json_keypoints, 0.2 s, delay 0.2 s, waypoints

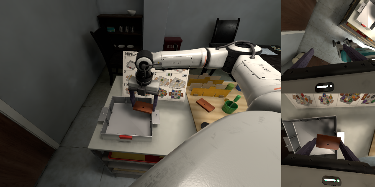R 435 -269 115, -1 0 -100, -78 -63 1, 99. L 301 322 497, 0 0 -100, 0 -100 0, 128. Base. Head -34 45. Camera 137 -46 576, 59 -40 -70, -57 -82 0
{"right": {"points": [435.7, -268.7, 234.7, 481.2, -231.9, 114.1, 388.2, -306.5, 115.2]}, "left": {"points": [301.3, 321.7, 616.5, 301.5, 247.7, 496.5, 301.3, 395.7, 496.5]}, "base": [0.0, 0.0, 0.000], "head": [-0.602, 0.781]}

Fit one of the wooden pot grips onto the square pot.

{"right": {"points": [442.9, -258.1, 234.6, 478.0, -219.0, 114.4, 406.7, -297.4, 114.8]}, "left": {"points": [301.5, 320.9, 616.4, 301.7, 246.9, 496.4, 301.5, 394.9, 496.4]}, "head": [-0.585, 0.778]}
